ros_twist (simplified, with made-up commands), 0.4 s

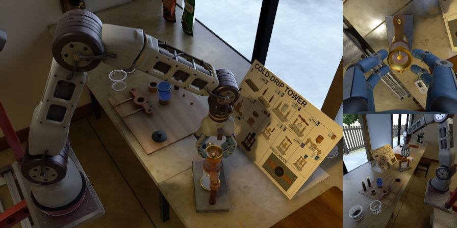R 763 -218 208, -1 0 -100, 86 -51 -1, 45, tips 19 -31 147, 18 31 147, -18 30 147, -18 -31 147. Base. Camera 279 -761 1089, 36 60 -71, 85 -52 0

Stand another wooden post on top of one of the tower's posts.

twist: {linear: {x: 0.063, y: 0.186, z: 0.058}, angular: {x: 0.00, y: -0.01, z: -0.03}}
gripper: {position: 0.026}
thumb: {thumb_x: 0.000, thumb_y: 0.016, thumb_z: -0.006}
index: {index_x: 0.000, index_y: -0.022, index_z: -0.008}
middle: {middle_x: 0.000, middle_y: -0.023, middle_z: -0.007}
ring: {ring_x: 0.000, ring_y: 0.022, ring_z: -0.007}
cmd_vel: {linear: {x: 0.000, y: 0.000}, angular: {z: 0.000}}
